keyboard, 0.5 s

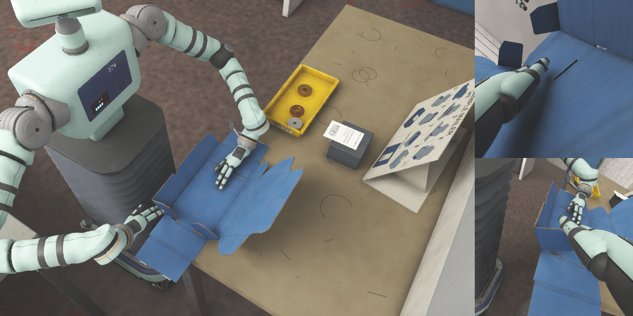R -279 1062 484, -23 95 20, 72 3 70, 25, tips 47 87 62, 22 121 81, 4 129 86. L -24 1198 747, -21 95 -23, 41 30 86, 25, tips 46 -87 62, 22 -120 82, 4 -130 85. Base. Camera 2063, 0 83 56, 100 0 0

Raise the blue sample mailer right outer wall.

R> a78 f62 i8 e13 l12 x1 L> x15
